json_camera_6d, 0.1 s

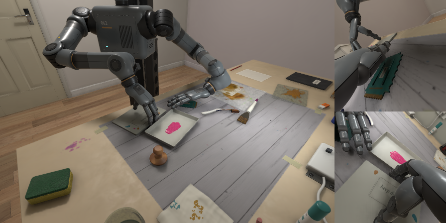R -95 5 714, -8 75 66, 82 43 -38, 96, tips 17 -9 123, 29 103 124, 6 104 125, -18 103 121. L 93 -8 831, -32 84 44, 89 12 43, 28, tips 58 -103 74, 33 -142 97, 6 -153 101, -22 -144 97. Camera 1187, 0 -82 -57
{"right": {"position": [-0.095, 0.005, 0.714], "rotation": [0.568, -0.508, 0.648, 0.819, 0.428, -0.382], "gripper": 0.096, "thumb": [0.017, -0.009, 0.123], "index": [0.029, 0.103, 0.124], "middle": [0.006, 0.104, 0.125], "ring": [-0.018, 0.103, 0.121]}, "left": {"position": [0.093, -0.008, 0.831], "rotation": [-0.313, -0.532, 0.787, 0.893, 0.117, 0.434], "gripper": 0.028, "thumb": [0.058, -0.103, 0.074], "index": [0.033, -0.142, 0.097], "middle": [0.006, -0.153, 0.101], "ring": [-0.022, -0.144, 0.097]}}

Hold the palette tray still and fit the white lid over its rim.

{"right": {"position": [-0.107, 0.001, 0.721], "rotation": [0.568, -0.508, 0.647, 0.819, 0.432, -0.379], "gripper": 0.096, "thumb": [0.017, -0.009, 0.123], "index": [0.029, 0.103, 0.124], "middle": [0.006, 0.103, 0.125], "ring": [-0.017, 0.103, 0.121]}, "left": {"position": [0.093, -0.007, 0.833], "rotation": [-0.313, -0.536, 0.784, 0.896, 0.106, 0.430], "gripper": 0.028, "thumb": [0.058, -0.104, 0.074], "index": [0.033, -0.142, 0.097], "middle": [0.006, -0.153, 0.101], "ring": [-0.021, -0.139, 0.102]}}
